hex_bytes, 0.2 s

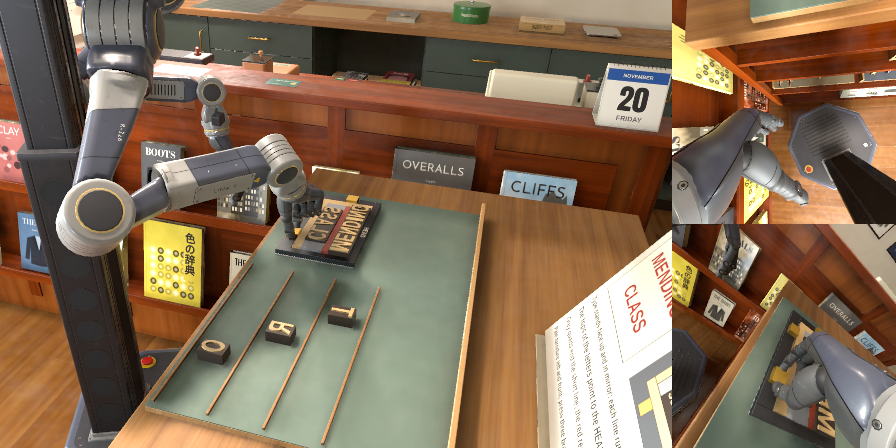R -66 604 999, 0 100 3, 29 -3 96, 8, tips 15 31 123, 15 63 125, 7 44 63, -10 42 56, -22 42 51. L -278 655 1253, -48 83 -29, -83 -54 -15, 96, tips 15 12 123, 21 -106 124, 4 -106 125, -13 -107 122, -28 -104 102. Base. Camera 645, 1 51 86, 100 -3 0

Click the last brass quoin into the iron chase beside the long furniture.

8008047F7800800800FFF800800800800800800800800800800800800800800800800800800800800800000800800800800800800800800800800800800800800800800800800
